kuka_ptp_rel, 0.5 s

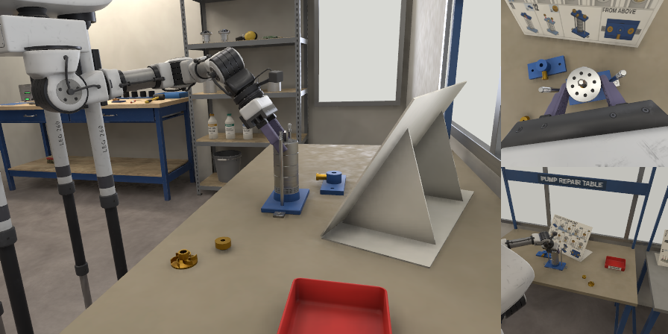R joints -85 94 86 117 -67 -71 123, 750 240 141, 54 20 -82, 35 -94 1, 58. Torso joints 650. Base. Camera 1200 -474 322, -59 76 -26, 80 60 -5

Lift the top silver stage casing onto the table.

PTP_REL {A1 0.13, A2 3.59, A3 -4.04, A4 -1.23, A5 -5.44, A6 -1.71, A7 1.48}
GRIP(47.6)
